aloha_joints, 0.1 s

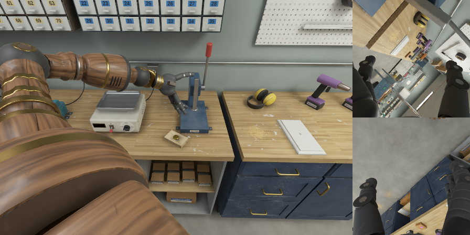R joints -7 143 119 -43 60 109, 436 -370 1299, 0 0 -100, 0 100 0, 126, tips 0 -75 145, 23 74 147, 0 74 147, -23 74 147. L joints -25 101 93 -3 17 -57, 630 527 1195, 82 -33 -47, 56 31 77, 126, tips 0 76 145, 23 -102 129, 0 -74 147, -23 -102 129. Torso joints 889. Camera 109 61 1622, 53 55 -64, 72 -69 0
[-0.438, 1.755, 1.620, -0.047, 0.291, -0.994, 1.00, 0.000, 0.076, 0.145, 0.023, -0.102, 0.129, 0.000, -0.074, 0.147, -0.023, -0.102, 0.129, -0.127, 2.496, 2.073, -0.756, 1.056, 1.910, 1.00, 0.000, -0.075, 0.145, 0.023, 0.074, 0.147, 0.000, 0.074, 0.147, -0.023, 0.074, 0.147, 0.889]

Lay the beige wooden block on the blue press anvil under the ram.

[-0.452, 1.709, 1.655, 0.025, 0.162, -0.984, 1.00, 0.000, 0.076, 0.145, 0.023, -0.102, 0.129, 0.000, -0.074, 0.147, -0.023, -0.102, 0.129, -0.127, 2.496, 2.073, -0.756, 1.056, 1.910, 1.00, 0.000, -0.075, 0.145, 0.023, 0.074, 0.147, 0.000, 0.074, 0.147, -0.023, 0.074, 0.147, 0.889]
